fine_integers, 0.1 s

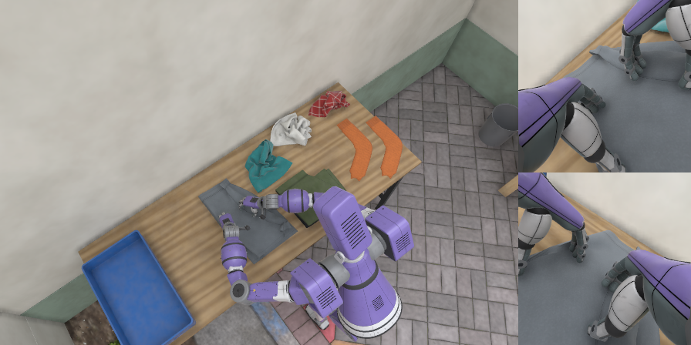R 601 167 22, -1 25 -97, 92 38 9, 59, tips 15 10 124, 21 84 125, 4 84 125, -12 84 122. L 593 281 19, 0 0 -100, -98 18 0, 90, tips 15 6 125, 21 -99 125, 4 -99 125, -13 -100 122. Base. Camera -62 449 1983, 37 -21 -90, -58 -82 -5
60059,16740,2230,-16380,-24923,-3124,5926,1524,992,12426,2102,8415,12534,376,8421,12530,-1242,8432,12202,59285,28129,1850,20023,-24136,16,8991,1470,558,12462,2148,-9932,12524,393,-9934,12530,-1283,-10008,12188,0,0,0

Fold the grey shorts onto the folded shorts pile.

60131,16729,2119,-16380,-24912,-3118,6145,1426,787,12425,2097,8367,12533,378,8434,12533,-1240,8477,12154,59289,28116,1497,20009,-24138,17,8937,1416,514,12470,2167,-9946,12519,486,-10034,12530,-1287,-10018,12187,12,8,3
